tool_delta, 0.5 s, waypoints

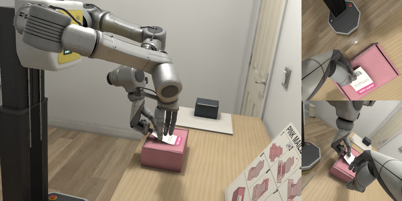R 72 410 960, -1 100 0, 23 0 97, 35, tips 14 25 134, 25 76 135, 7 76 135, -11 77 131. L 62 460 1088, 80 57 -17, 56 -82 -12, 0, tips 17 -42 134, 18 -53 134, 7 -49 68, -11 -46 60. Base. Camera 559, 3 30 95, 100 -9 0

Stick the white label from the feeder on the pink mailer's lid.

R483600526501523501500t500500500i500500500m500500501 L501500501500500500500t502480492i504518490m500500501r500500500 B500500500
